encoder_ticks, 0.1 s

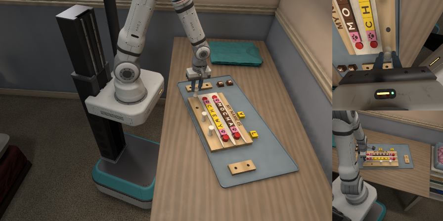R joints -28 15 140 1 25 83, 352 159 106, 0 1 -100, -83 -56 0, 24. Torso joints 479. Base. Camera 512 -708 826, -25 66 -71, 93 36 1
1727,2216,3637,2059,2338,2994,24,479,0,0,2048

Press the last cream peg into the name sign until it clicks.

1820,2225,3633,2042,2332,2916,13,479,0,0,2048
